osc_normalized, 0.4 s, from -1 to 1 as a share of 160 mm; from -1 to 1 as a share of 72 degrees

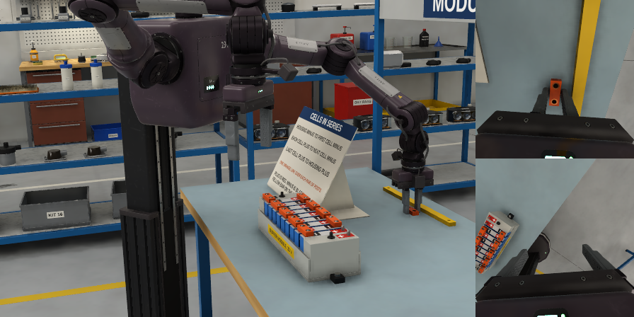R 455 -378 365, 0 0 -100, 0 -100 0, 110. L 533 416 13, 0 0 -100, 71 71 0, 25. Base. Camera 1059 -1394 638, -51 82 -24, 85 52 -3

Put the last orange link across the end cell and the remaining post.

[0.000, 0.000, 0.000, 0.000, 0.000, 0.000, -1.00, 0.000, 0.000, 0.000, 0.000, 0.000, 0.000, 1.00, 0.000, 0.000, 0.000]
